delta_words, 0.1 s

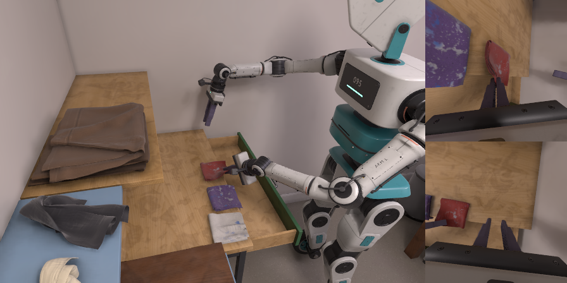R -11 661 1175, -25 97 -6, -25 0 97, 29. L 87 793 963, -44 62 65, -35 -78 51, 4. Base. Camera 1575, 1 55 83, 100 -3 0

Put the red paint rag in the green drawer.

R right 0 L right 4 up 17 away 5 tipnear 1 tipright 1 close 3 B500500500
